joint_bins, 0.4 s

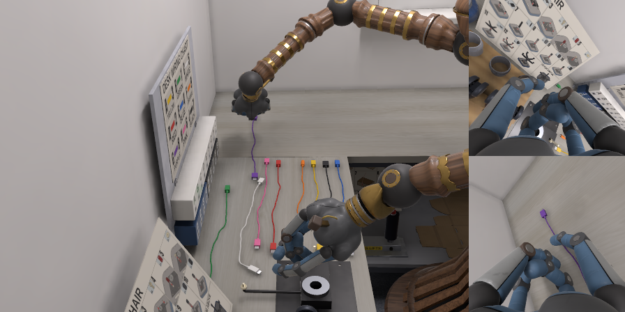R joints 31 101 -119 83 70 -93 -47, 808 -401 103, 13 -71 -70, -12 69 -72, 0, tips 0 21 144, 22 0 178, 0 -24 107, -23 0 179. L joints 106 117 -106 128 51 -19 -116, 598 602 242, 77 6 -63, 63 5 78, 0, tips 0 -21 142, 20 0 178, 0 24 107, -20 0 178. Torso joints 188. Base. Camera 508 1443 962, 17 -85 -49, -98 -17 -6

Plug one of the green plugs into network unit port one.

107 128 129 141 125 120 139 0 128 128 128 128 128 128 128 128 128 128 128 128 128 128 128 128 128 128 128 0 128 128 128 128 128 128 128 128 128 128 128 128 128 128 128 128
